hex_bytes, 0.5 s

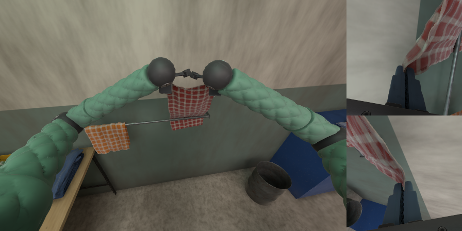R 197 224 558, 30 48 82, 4 -87 50, 2. L -23 222 574, 6 50 86, -4 87 -50, 2. Base. Head 8 35. Camera 821, 0 58 81, 100 0 0

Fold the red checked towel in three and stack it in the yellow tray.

7E4C4E6969B07FB792F487C93C169964D7FE801FFF800800800800800
